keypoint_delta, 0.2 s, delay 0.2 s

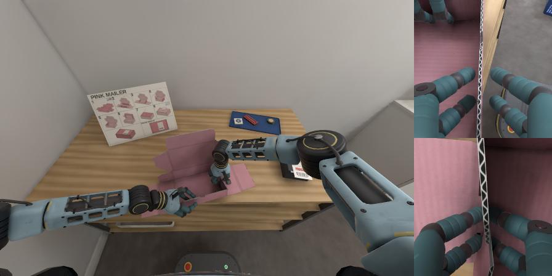R 61 673 334, 0 100 -3, -94 -1 -33, 0, tips 19 -3 128, 19 9 128, -19 6 127, -19 -7 128. L -67 636 209, 68 71 19, 27 0 -96, 15, tips 19 15 131, 19 -16 131, -19 -16 131, -19 16 131. Base. Head 0 48. Camera 1487, 0 74 67, 100 0 0

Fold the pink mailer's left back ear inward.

R500508505503499491503499491t500519488i500470479m500470478r500531477 L478476498495502502499502494t500500500i500500500m500500500r500500499 B500500500
